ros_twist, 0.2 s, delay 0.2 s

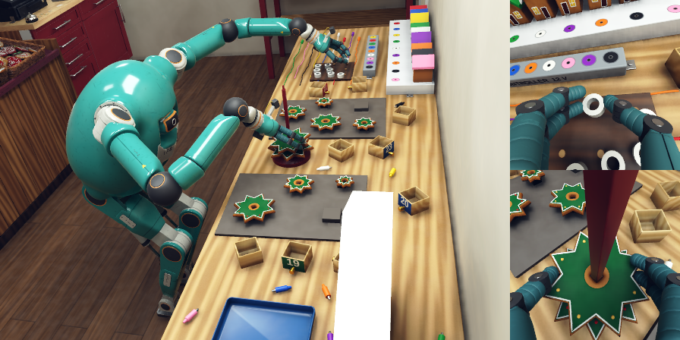R 602 -99 71, 49 51 -70, 76 -65 5, 90, tips 0 -54 145, 12 50 147, -12 56 146. L 719 542 64, 76 10 -64, -5 -98 -21, 21, tips 0 19 145, 12 -19 145, -12 -20 147. Base. Camera 920 -1399 866, -27 79 -56, 96 23 -14

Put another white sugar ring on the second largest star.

right_twist: {linear: {x: 0.000, y: 0.000, z: -0.003}, angular: {x: 0.00, y: 0.00, z: 0.00}}
right_gripper: {position: 0.095}
right_thumb: {thumb_x: 0.000, thumb_y: -0.014, thumb_z: 0.000}
right_index: {index_x: 0.000, index_y: 0.013, index_z: 0.000}
right_middle: {middle_x: 0.000, middle_y: 0.018, middle_z: 0.000}
left_twist: {linear: {x: -0.025, y: -0.131, z: 0.050}, angular: {x: 0.00, y: 0.00, z: -0.14}}
left_gripper: {position: 0.006}
left_thumb: {thumb_x: 0.000, thumb_y: 0.000, thumb_z: 0.000}
left_index: {index_x: 0.000, index_y: 0.000, index_z: 0.000}
left_middle: {middle_x: 0.000, middle_y: 0.000, middle_z: 0.000}
cmd_vel: {linear: {x: 0.000, y: 0.000}, angular: {z: 0.00}}
